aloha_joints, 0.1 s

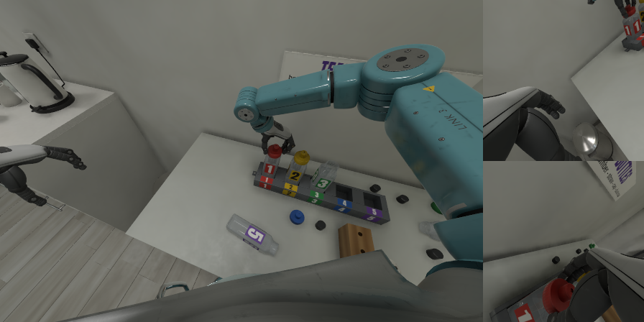R joints 101 19 -115 84 85 -102 160, 495 -202 189, 0 0 -100, -10 -99 0, 50, tips 8 13 124, 22 77 125, 5 79 126. L joints 113 96 -103 125 88 -58 5, 397 373 293, 0 0 -100, -90 43 0, 85, tips 15 3 124, 21 -97 125, 4 -97 125. Torso joints 352. Base. Camera 127 -13 622, 61 -11 -78, -18 -98 0
[1.976, 1.670, -1.805, 2.179, 1.543, -1.004, 0.081, 0.88, 0.015, 0.003, 0.124, 0.021, -0.097, 0.125, 0.004, -0.097, 0.125, 1.758, 0.329, -2.009, 1.469, 1.485, -1.784, 2.790, 0.52, 0.008, 0.013, 0.124, 0.022, 0.077, 0.125, 0.005, 0.079, 0.126, 0.352, 0.000, 0.000, 0.000]

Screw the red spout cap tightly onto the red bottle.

[1.974, 1.670, -1.806, 2.179, 1.541, -1.002, 0.082, 0.88, 0.015, 0.003, 0.125, 0.021, -0.097, 0.125, 0.004, -0.097, 0.125, 1.813, 0.388, -2.066, 1.661, 1.331, -1.674, 2.598, 0.67, 0.013, 0.007, 0.124, 0.022, 0.086, 0.125, 0.005, 0.085, 0.126, 0.353, 0.000, 0.000, 0.000]
